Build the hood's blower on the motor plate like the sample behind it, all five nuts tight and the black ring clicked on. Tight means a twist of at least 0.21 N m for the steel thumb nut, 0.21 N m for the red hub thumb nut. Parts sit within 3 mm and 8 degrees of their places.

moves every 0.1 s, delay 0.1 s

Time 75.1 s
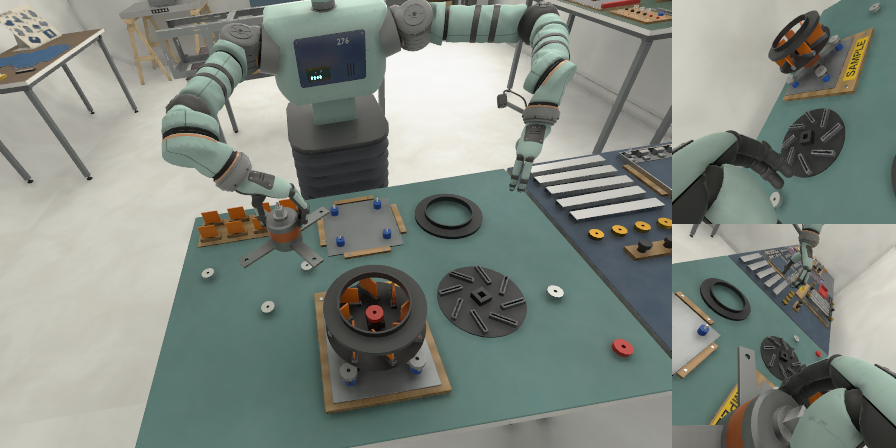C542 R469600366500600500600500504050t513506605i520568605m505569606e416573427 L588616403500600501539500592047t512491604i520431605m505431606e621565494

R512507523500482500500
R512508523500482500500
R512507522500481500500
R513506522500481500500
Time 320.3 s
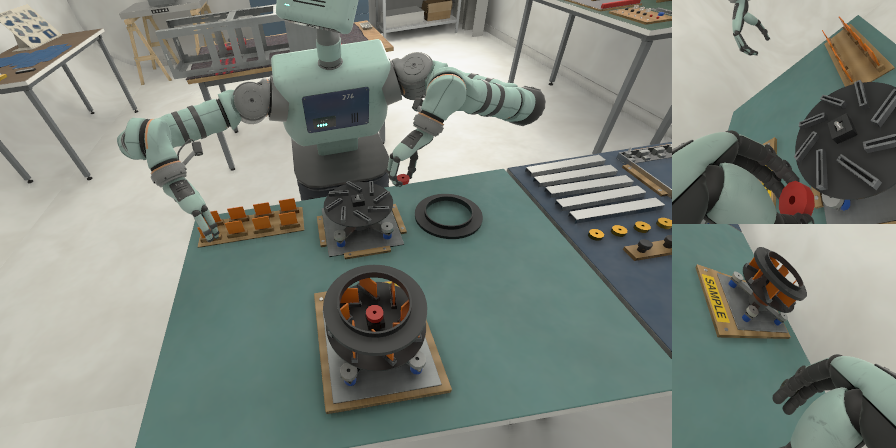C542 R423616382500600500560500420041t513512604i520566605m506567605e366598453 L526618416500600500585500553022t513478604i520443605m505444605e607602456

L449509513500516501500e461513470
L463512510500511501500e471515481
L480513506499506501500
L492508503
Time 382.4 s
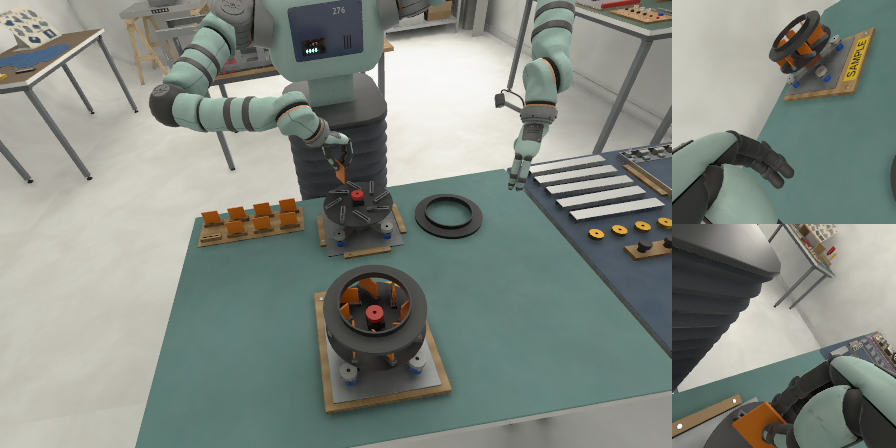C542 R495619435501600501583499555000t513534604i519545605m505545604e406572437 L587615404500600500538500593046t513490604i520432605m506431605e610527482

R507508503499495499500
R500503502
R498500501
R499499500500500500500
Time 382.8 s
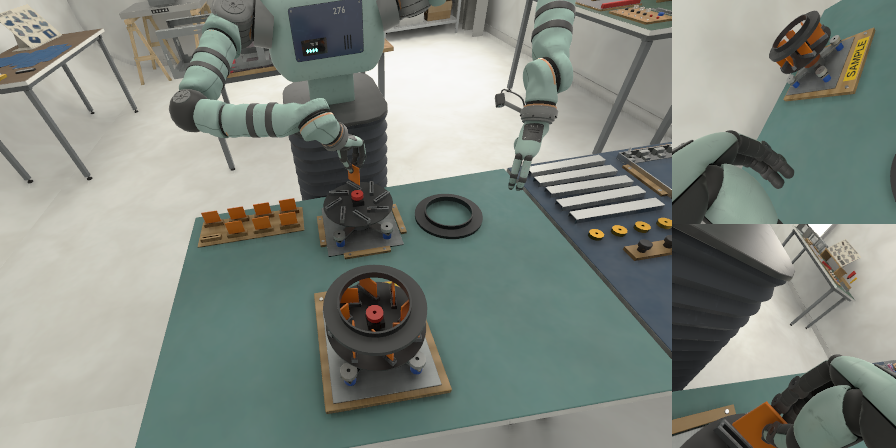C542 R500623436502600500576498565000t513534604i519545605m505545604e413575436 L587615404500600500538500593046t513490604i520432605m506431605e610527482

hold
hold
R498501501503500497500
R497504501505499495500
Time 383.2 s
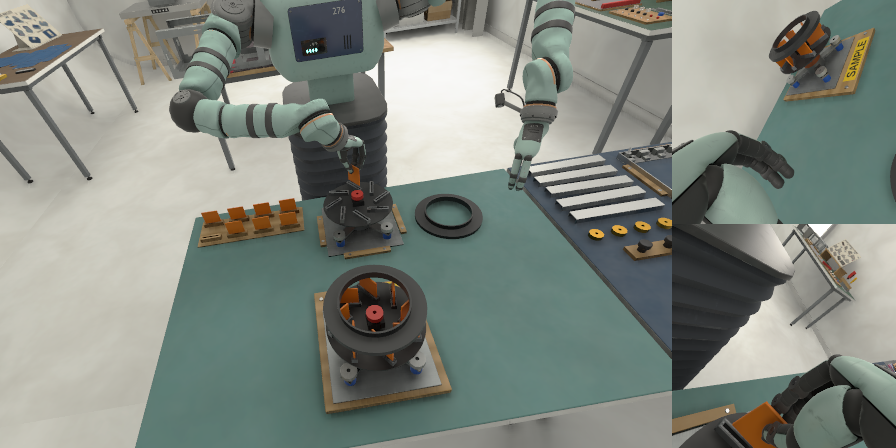C542 R500623436502600501576498565000t513534604i519545605m505545604e413575436 L587615404500600500538500593046t513490604i520432605m506431605e610527482

R497506501504499496500
R498507501
R499508502500500499500
R499507501
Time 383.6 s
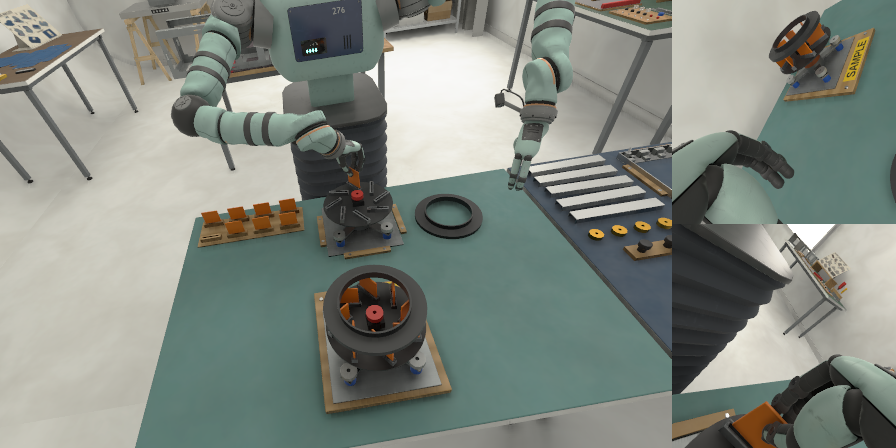C542 R500626436507600506575491565000t513534604i519545605m505545604e412579438 L587615404500600500538500593046t513490604i520432605m506431605e610527482

R499504501
hold
hold
hold
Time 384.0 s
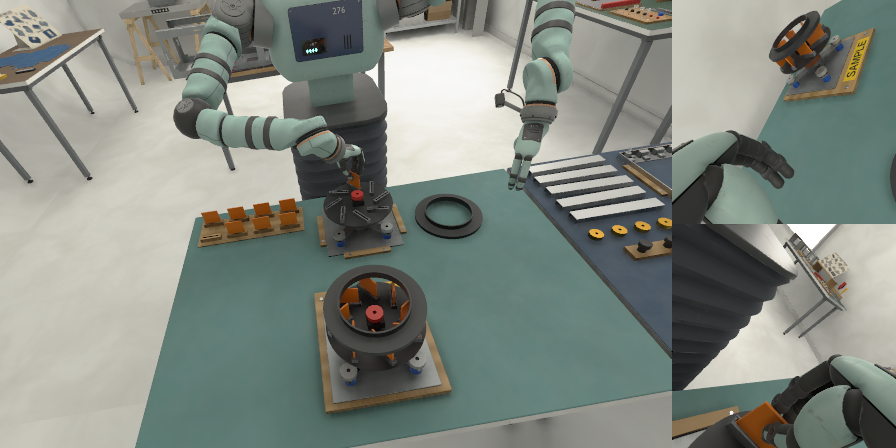C542 R500628437507600506575490565000t513534604i519545605m505545604e412580439 L587615404500600500538500593046t513490604i520432605m506431605e610527482

Rt500512496i499494498m500495498
hold
hold
hold
R498499501t500509497i499495498m500495498
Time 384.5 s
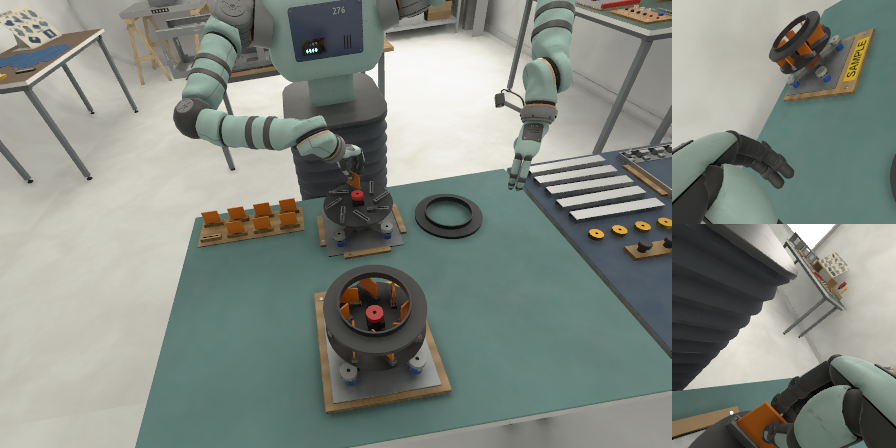C542 R500628437507600506575490565000t512534604i520545605m505545605e412580439 L587615404500600500538500593046t513490604i520432605m506431605e610527482

Rt500503499i500498499m500498499
Rt500499500i500501500m500501500
R499498501t500499500i500502500
R499496501t500498500i500502500m500502500
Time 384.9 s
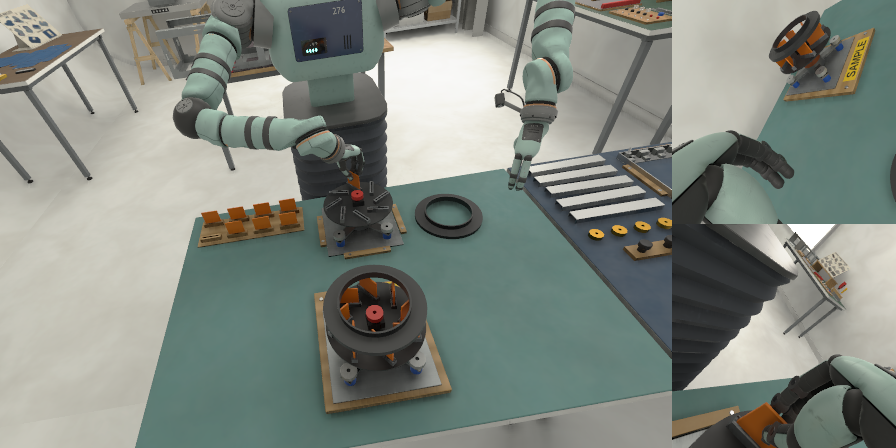C542 R500628437507600506575490565000t512533604i520546605m505546605e412580439 L587615404500600500538500593046t513490604i520432605m506431605e610527482

R499493501t500498500i500503500m500503500
R499484501t500494500i500505500m500506500
R498477501500499500500t500491500i500508500m500508500
R488479502500493500500i500507500m500507500
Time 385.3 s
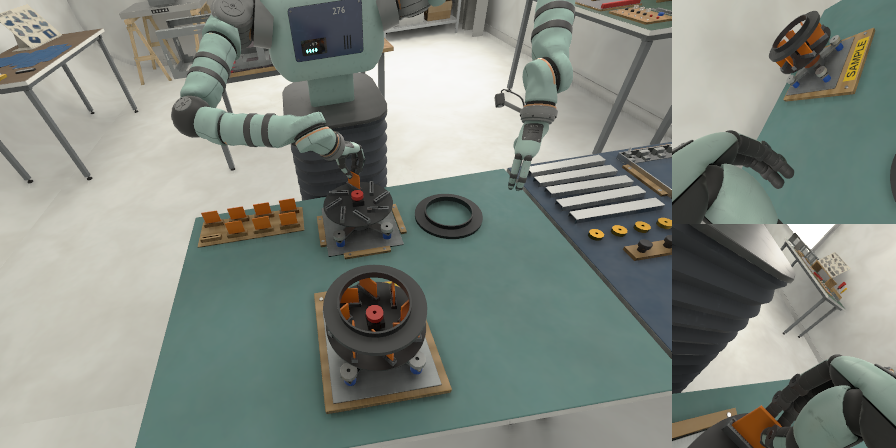C542 R500625436507600506575491565006t512530604i520549605m505549605e411578438 L587615404500600500538500593046t513490604i520432605m506431605e610527482

R475487503498486500500t501495500
R458500505497476501500
R445511506497468501500
R439518507497464502500
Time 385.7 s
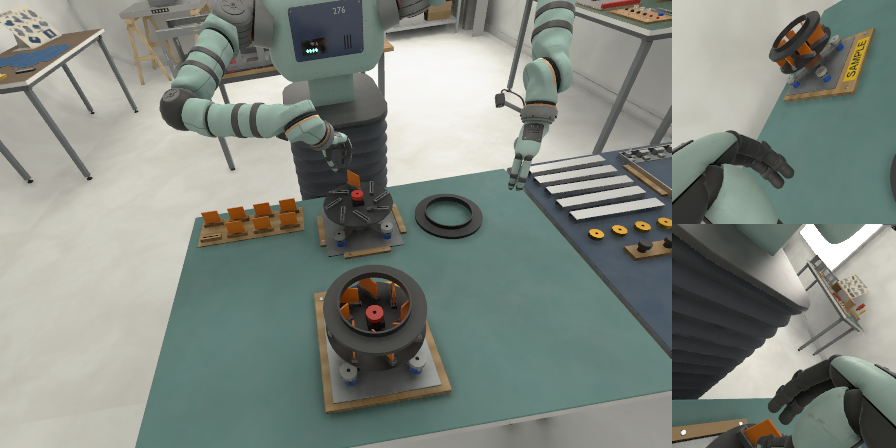C542 R489620437506600504560493580020t513523604i520556605m505556605e406574438 L587615404500600500538500592046t513490604i520432605m506431605e610527482

R438521507496463502500
R441524506497465502500
R447527506498469503500
R463526504498478503500
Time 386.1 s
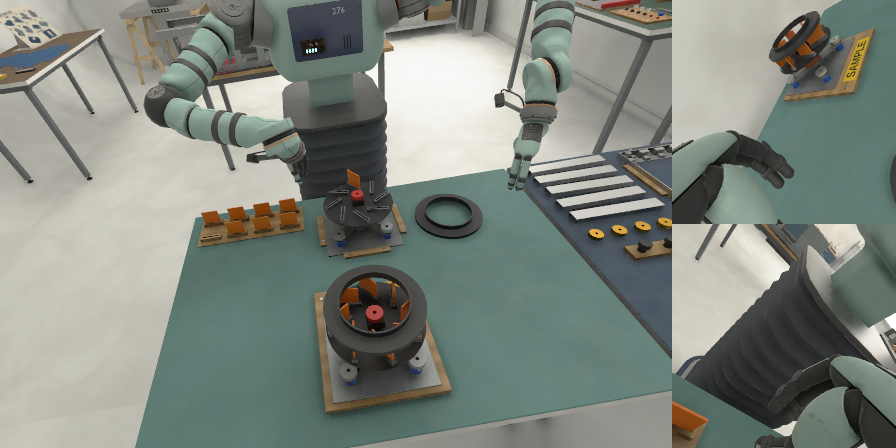C542 R463629439503600501512498599020t513523604i520556605m505556605e397573442 L587615404500600500538500592046t513490604i520432605m506431605e610527482

R480522503499487502500
R491513502
hold
hold
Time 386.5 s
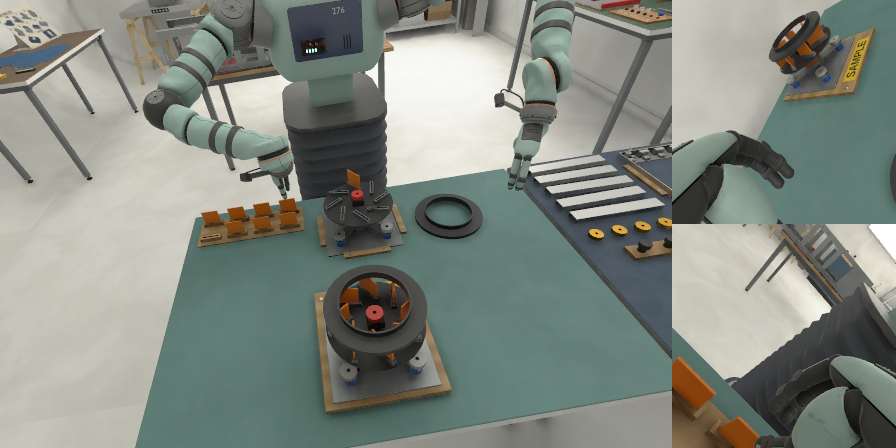C542 R453638439501600500489500599020t513523604i520556605m505556605e394576444 L587615404500600500538500593046t513490604i520432605m506431605e610527482

hold
hold
hold
R500506501500499500500t500504500i500497500m500496500
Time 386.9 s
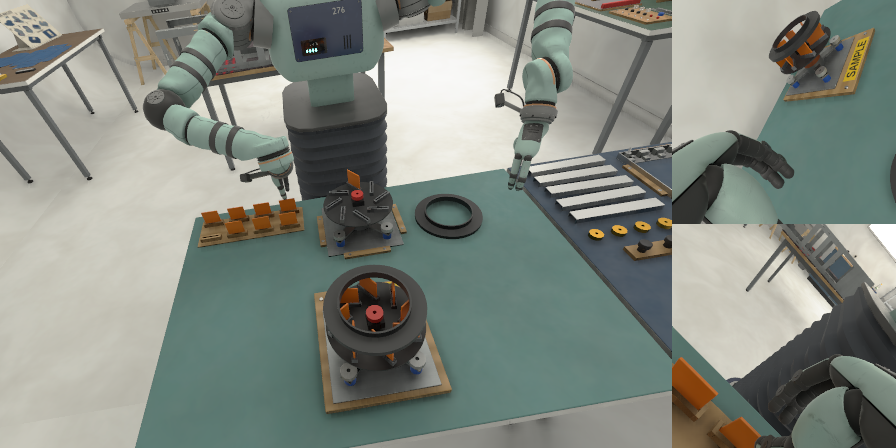C542 R453639439500600500489500599020t513523604i520556605m505556605e394576444 L587615404500600500538500592046t513490604i520432605m506431605e610527482

R500512501t500505500i500496500m500495500
R500514501500499500500t500505500i500496500
R499514501t500505500i500495500m500495500
R499512502t500504500i500495500m500495500
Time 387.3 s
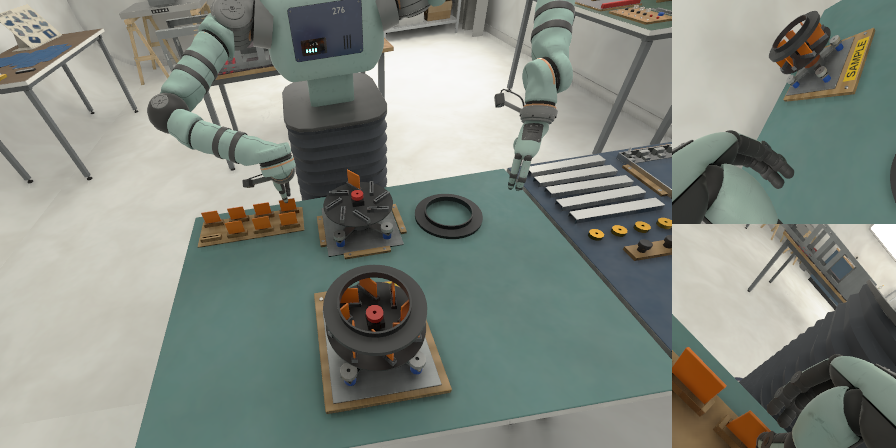C542 R453643439500600500488500599013t513527604i520553605m505552605e396579445 L587615404500600500538500593046t513490604i520432605m506431605e610527482

R500507501t500504500i500495500m500495500
R500503501t500504500i500495500m500495500
R499500501t500504500i500495500m500495500
Rt500505500i500495500m500495500
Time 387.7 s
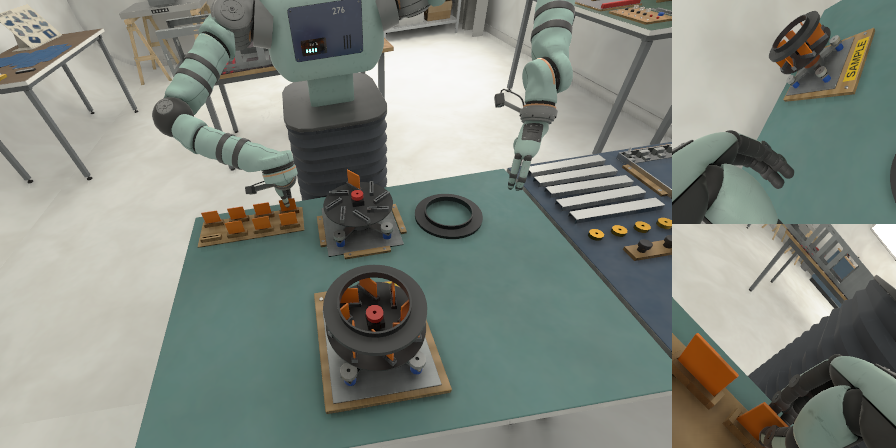C542 R453647439500600500488500599003t513531605i520547605m505547605e397581446 L587615404500600500538500593046t513490604i520432605m506431605e610527482

Rt500503499i499499499m500499499
R499497501t500508496i499497498m500497497
R499488501t501513494i498496497m500495496
R502477500t501513495i499495498
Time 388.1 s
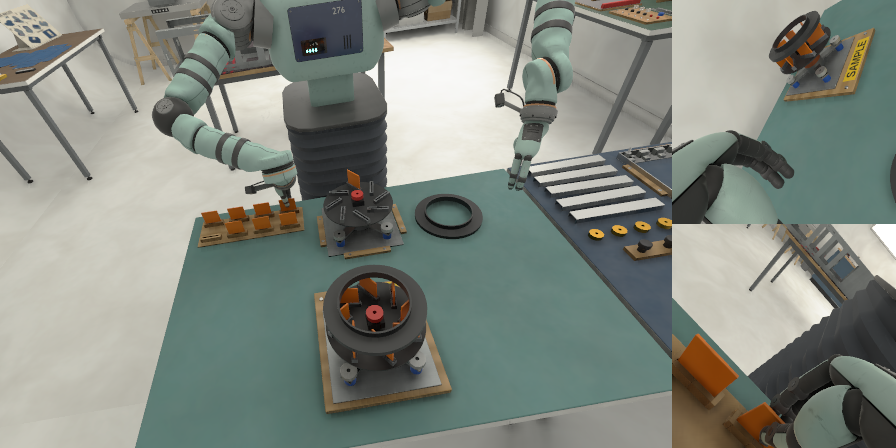C542 R453647439500600500488500599000t513532605i520545605m505545605e396581446 L587615404500600500538500593046t513490604i520432605m506431605e610527482

R512468498500501500500
R524462495500503500500i499494498m499494497
R535461491501506500500
R544463489501507500500
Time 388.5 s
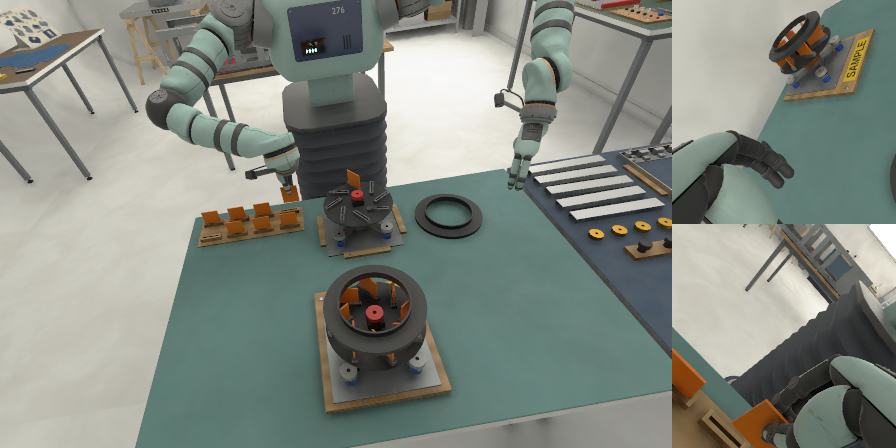C542 R458634438500600500490500600000t513534604i520545605m506545605e398574441 L587615404500600500538500593046t513490604i520432605m506431605e610527482

R548466488501507500500
R548469488501507500500
R543480489501507500500
R536492491500506499500
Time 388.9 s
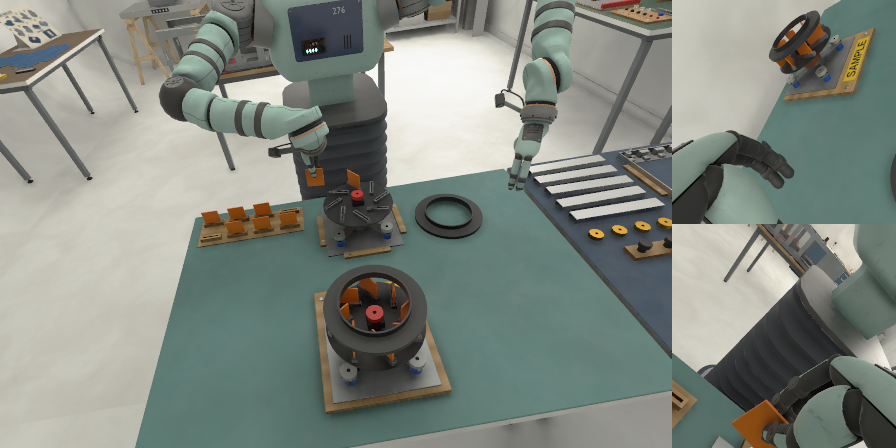C542 R478620433499600502501498600000t513534604i520545605m505545605e414566433 L587615404500600500538500593046t513490604i520432605m506431605e610527482

R523506495500504499500
R510515498
R501512500499501499500
R498505500
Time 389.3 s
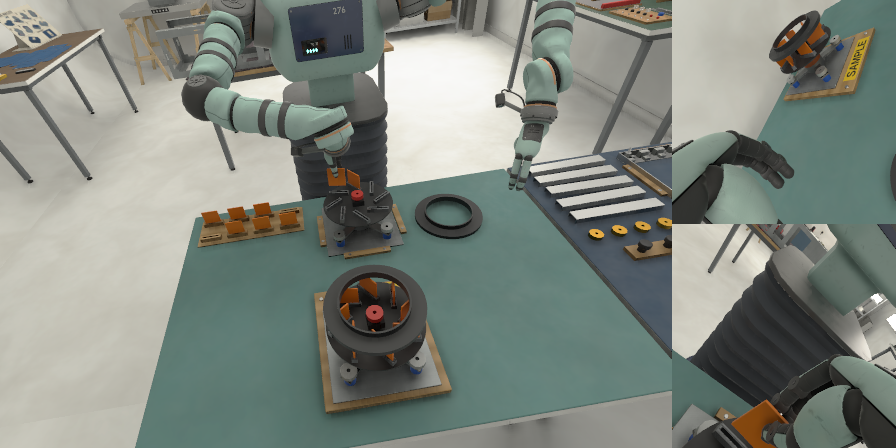C542 R490621431499600503507497600000t513534604i520545605m505545605e425567432 L587615404500600500538500593046t513490604i520432605m506431605e610527482

R498501501
hold
hold
R499503500504499500500
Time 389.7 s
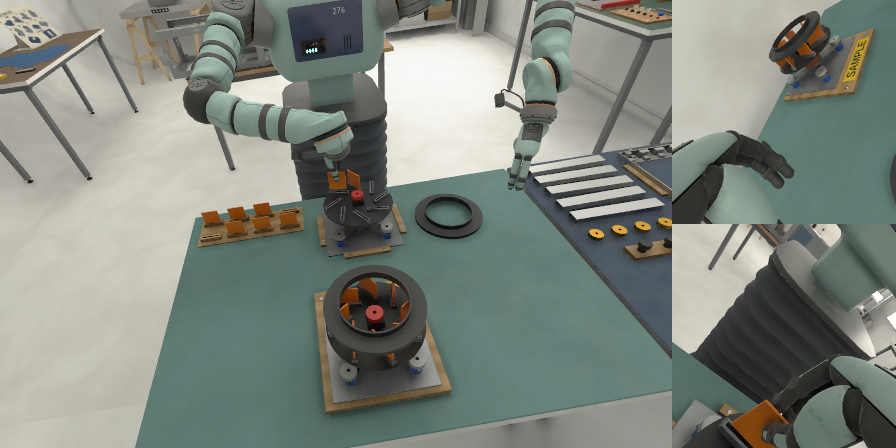C542 R490623431500600502507498600000t513534604i520545605m505545605e425569432 L587615404500600500538500592046t513490604i520432605m506431605e610527482

R499508500507498500500
R499511501
R498511501501499500500
R498506501
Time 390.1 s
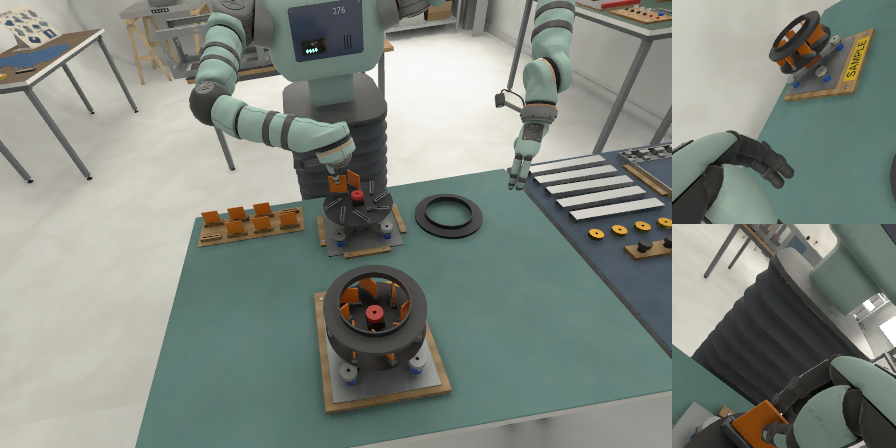C542 R490626431500600508505492599000t513534604i520545605m505545605e427571433 L587615404500600500538500593046t513490604i520432605m506431605e610527482

hold
hold
Rt501509497i499496498m500496498
Rt500503499i500499499m500499499
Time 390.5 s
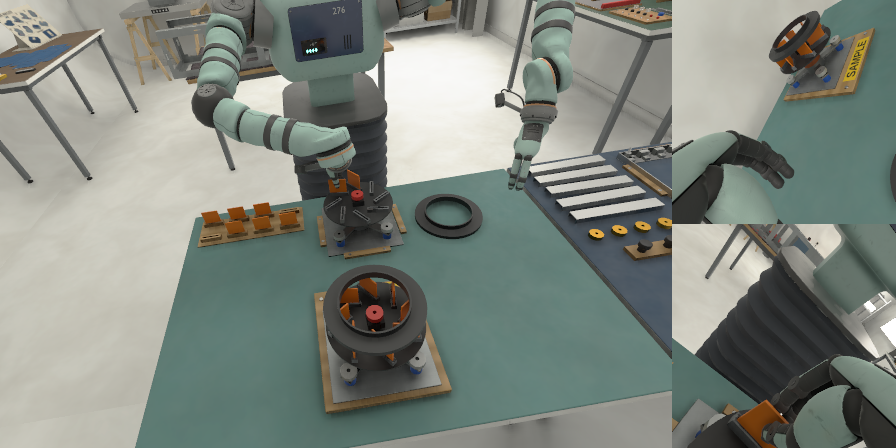C542 R490628431500600509505492600000t513534604i520545605m505545605e428572433 L587615404500600500538500592046t513490604i520432605m506431605e610527482

Rt500499500i500501500m500501500
R499498501t500499500i500501500m500501500
R499496501t500498500i500502500m500502500
R499493501t500498500i500503500m500502500
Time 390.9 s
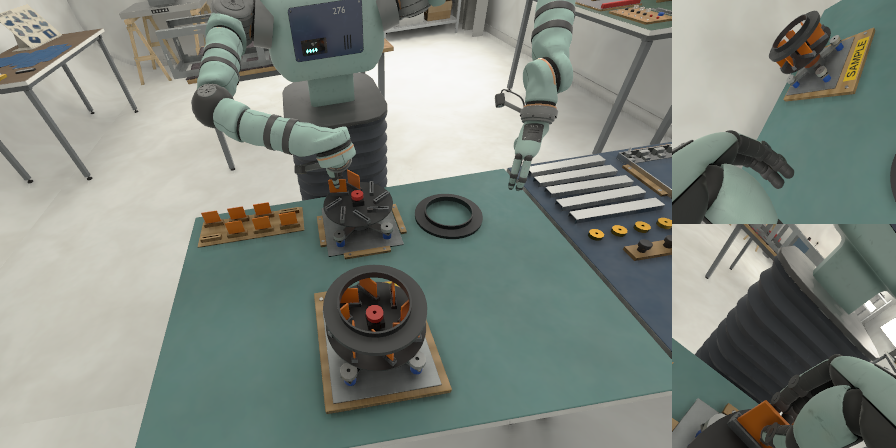C542 R490628430500600508505492600001t513532604i520546605m505546605e428572433 L587615404500600500538500593046t513490604i520432605m506431605e610527482

R499484501t500494500i500506500m500506500
R498476501500502500500t500492500i500508500m500509500
R494477500500511501500
R490482500500522502500t500495500
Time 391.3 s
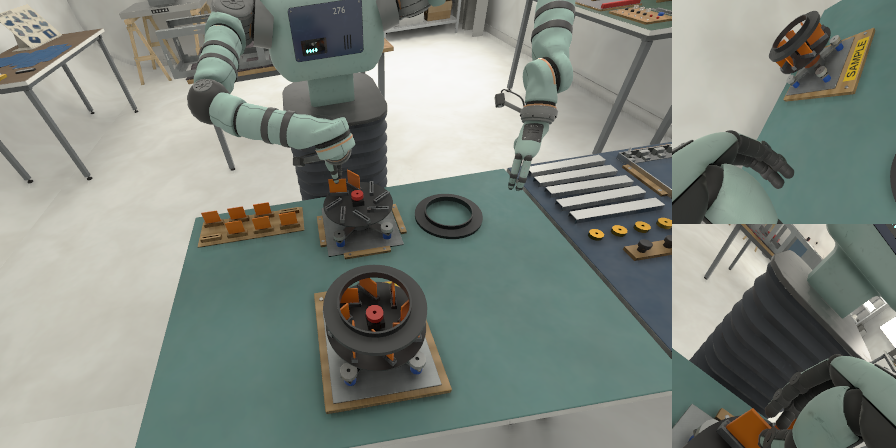C542 R490622430499600508506492599011t513528604i520551605m505551605e426568432 L587615404500600500538500592046t513490604i520432605m506431605e610527482

R484490499499536502500i500502500
R479498498499547503500
R476502498499552503500
R477504498498553503500
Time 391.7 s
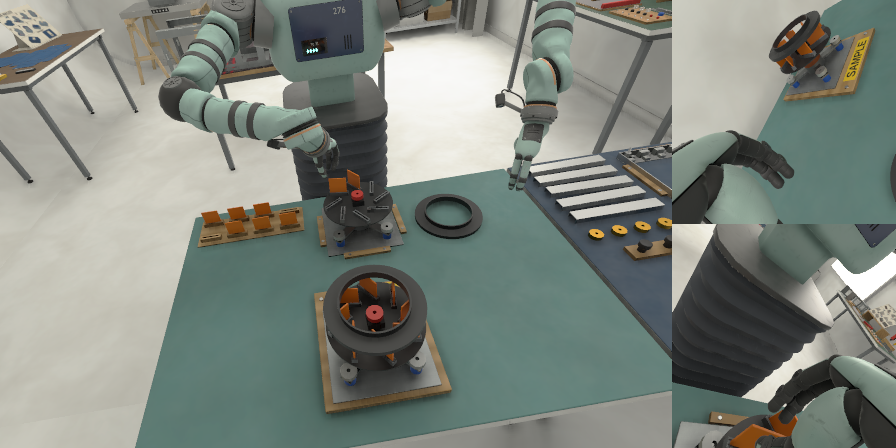C542 R484618429499600507554495584020t513523604i520556605m505556605e408567435 L587615404500600500538500592046t513490604i520432605m506431605e610527482

R478505498498553503500
R478506498499553502500
R478506498499552502500e462493528
R479506498499552502500e470498526
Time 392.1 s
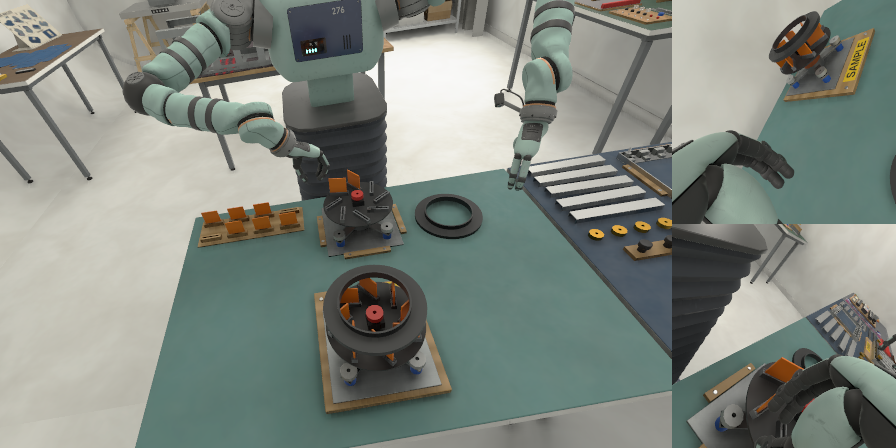C542 R474621428499600504598500519020t513523604i520556605m505556605e385565446 L587615404500600500538500592046t513490604i520432605m506431605e610527482

R479506498498553501500
R479506498498553501500
R478507497498553501500
R478510496498553502500
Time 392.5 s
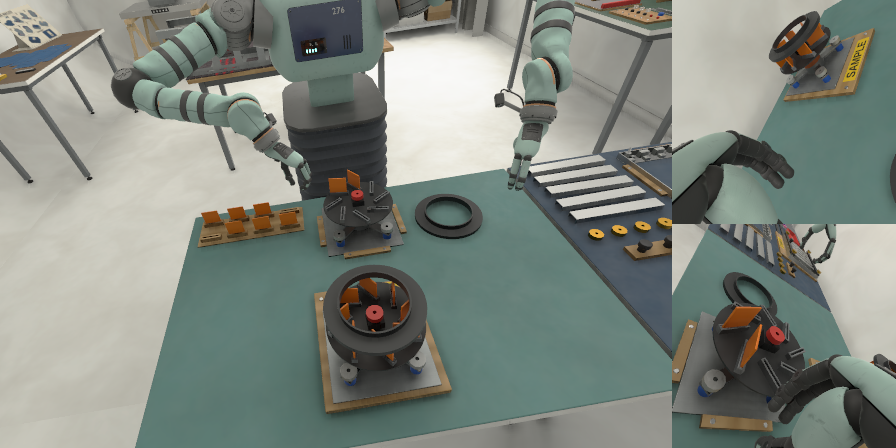C542 R465624427500600504582502443020t513523604i520556605m505556605e375567457 L587615404500600500538500592046t513490604i520432605m506431605e610527482

R480517496498551501500
R482524497497545501500
R488527498498530502500
R494525500499514502500
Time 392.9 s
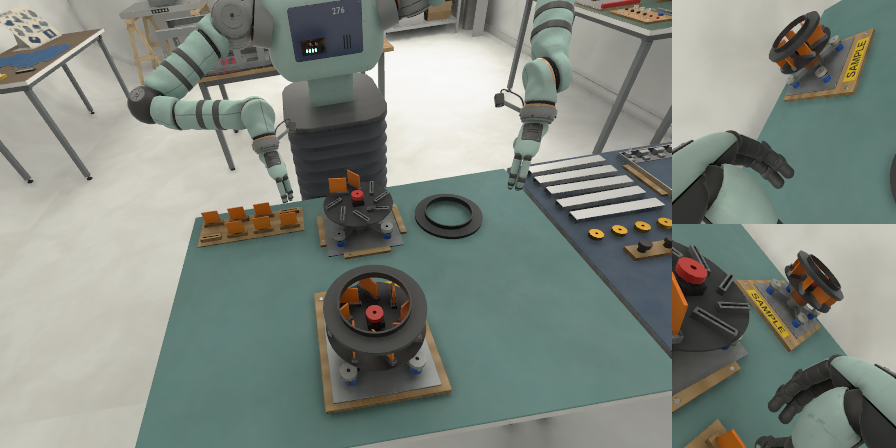C542 R456631425501600501522501402021t513523604i520556605m505556605e377581462 L587615404500600500538500593046t513490604i520432605m506431605e610527482

R498514501499505501500
R499504501
hold
hold
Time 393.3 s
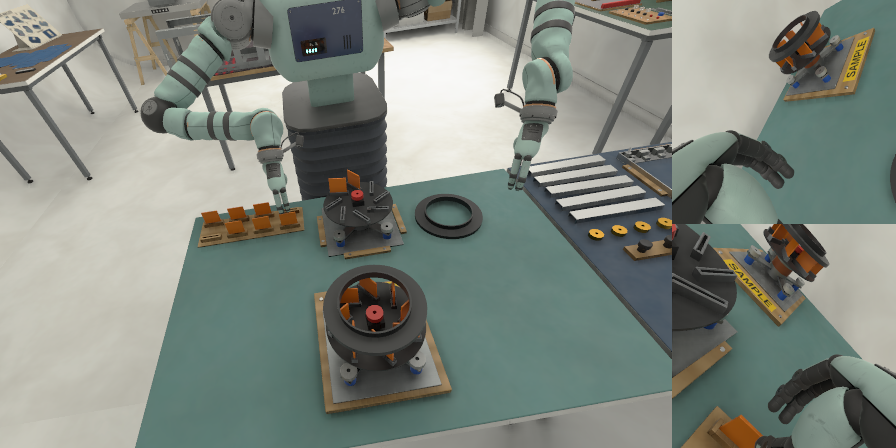C542 R455638425500600500509500400021t513523604i520556605m505556605e379587464 L587615404500600500538500593046t513490604i520432605m506431605e610527482

R500506500500498500500t500503500i500499500m500498500
R500512500500497500500t500505500i500496500m500495500
R500515500
R500515501500499500500t500504500i500496500m500495500
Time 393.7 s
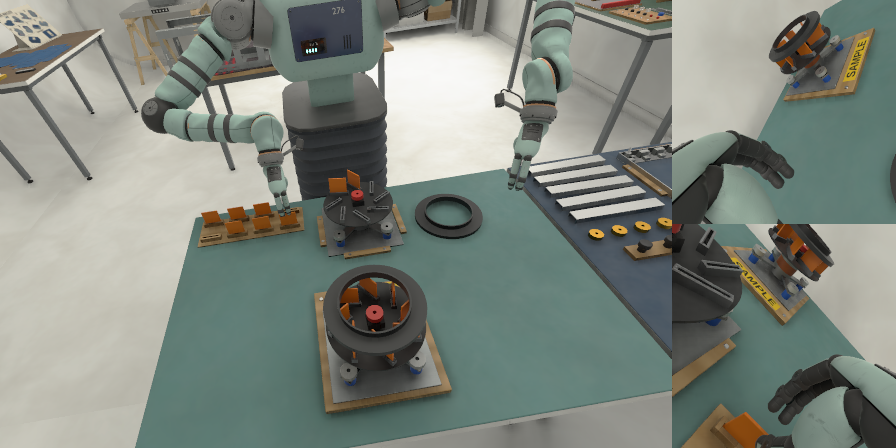C542 R455641424500600500511500401017t513525604i520555605m505554605e379588465 L587615404500600500538500593046t513490604i520432605m506431605e610527482

R500512501t500504500i500496500m500495500
R500507501i500496500m500495500
R499503501t500504500i500496500m500495500
Rt500504500i500496500m500495500
